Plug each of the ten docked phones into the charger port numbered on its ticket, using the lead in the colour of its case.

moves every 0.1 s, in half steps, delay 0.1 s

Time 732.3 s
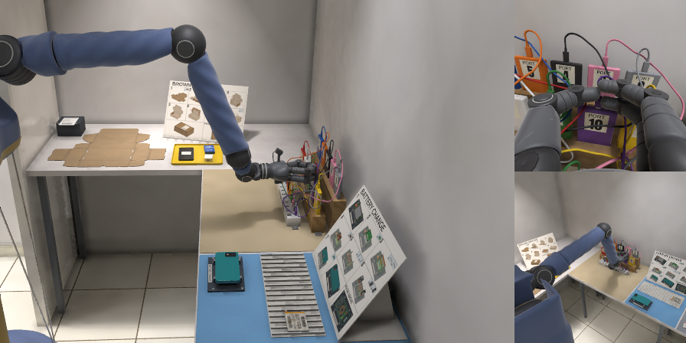C525 R563708708599501517517495402000t500488659i515505658m485512661e448588679

R497516497
R495516497
R497496497
hold
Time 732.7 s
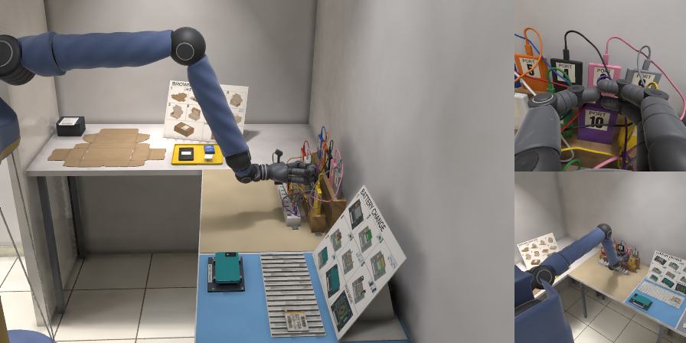C525 R562709708599502517517495402000t500488658i515505658m485513661e448590678

hold
hold
hold
hold
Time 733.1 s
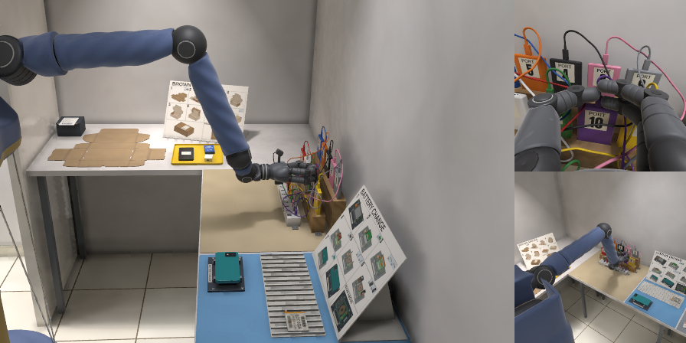C525 R563709708599502517517495402000t500488659i515505658m485512661e448588679

R495496497t500506496i500499499
Rt500499498i500506501m500499497
Rt500492500i500513502m500506499
Rt500490501i500514502m500508500
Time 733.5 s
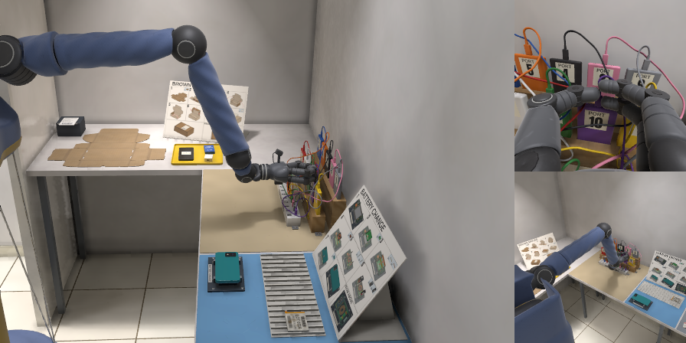C525 R563709708599502517517495402000t500487658i515508658m485512660e448588679

Rt500491501m500508500
Rt500496500m500504500
hold
hold
hold
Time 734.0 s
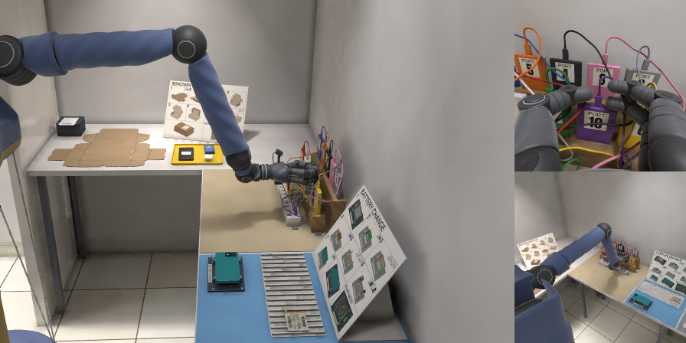C525 R563709708599502517517495402020t500478658i515520660m485520660e448588679

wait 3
R489496498
R476494495
R461492493
R449492492
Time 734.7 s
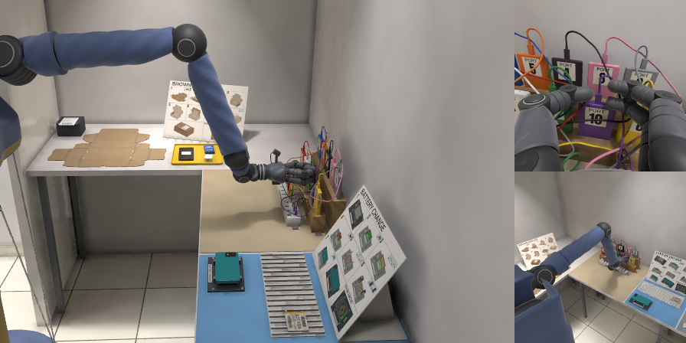C525 R559709707599502517517495402020t500478658i515520660m485520660e448587679

R430490490
R410488485
R395480484
R388470486
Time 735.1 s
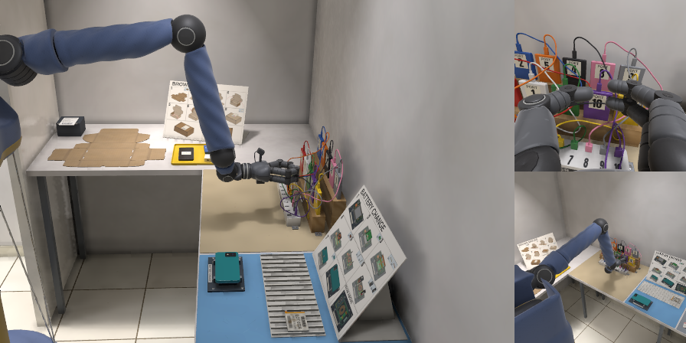C525 R543707704599503517517495402020t500478658i515520660m485520660e447581686

R390460490
R399452490
R416452492
R433460494e484490562
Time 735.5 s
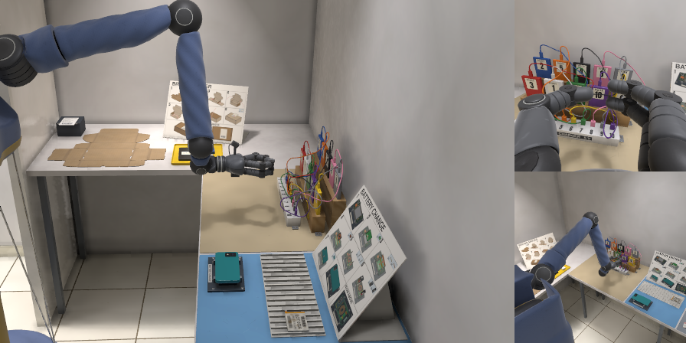C525 R520698702599503517517495402020t500478658i515520660m485520660e442572705

R455472494
hold
hold
R499498496
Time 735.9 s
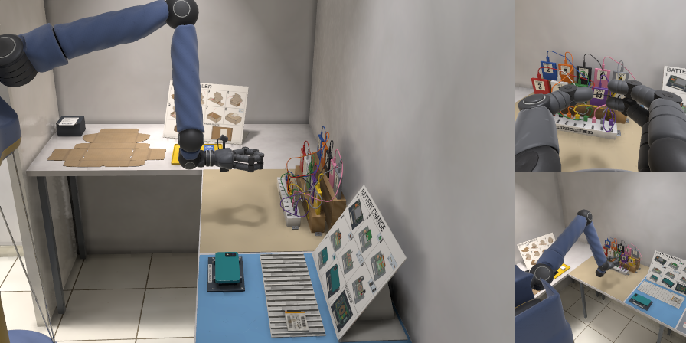C525 R513694701599502517517495402020t500478658i515520660m485520660e439569716

hold
hold
R496494499
R495494497
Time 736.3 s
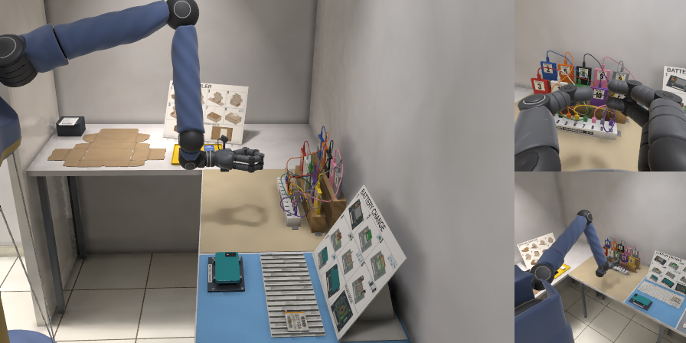C525 R513694701599502517517495402020t500478658i515520660m485520660e439569716

R495494497
hold
hold
hold
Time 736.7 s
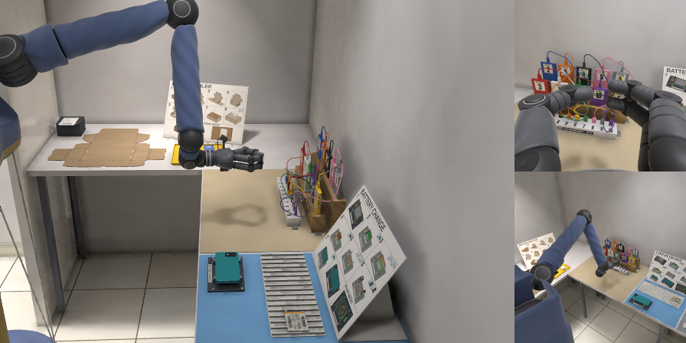C525 R513694701599502517517495402020t500478658i515520660m485520660e438569716

hold
hold
hold
hold
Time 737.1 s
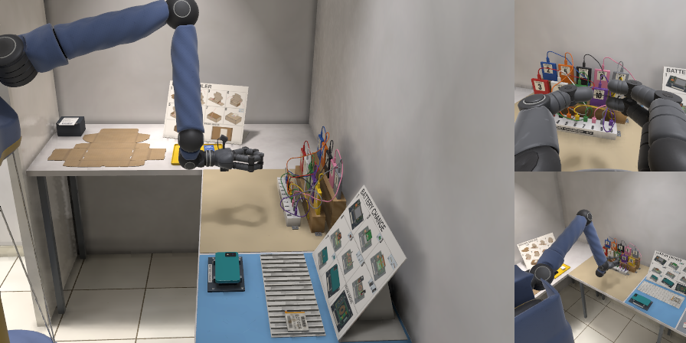C525 R513694701599502517517495402020t500478658i515520660m485520660e438569716

hold
hold
hold
hold
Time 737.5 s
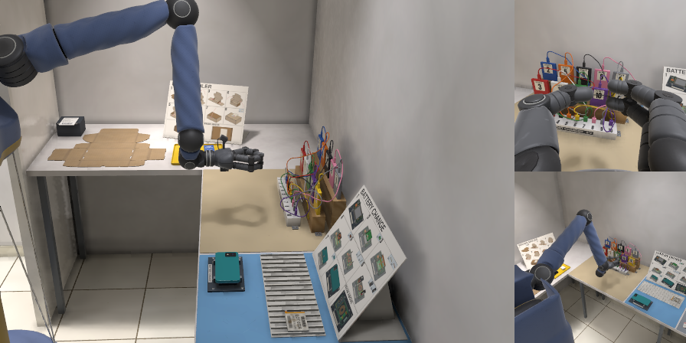C525 R513694701599502517517495402020t500478658i515520660m485520660e438569716

done
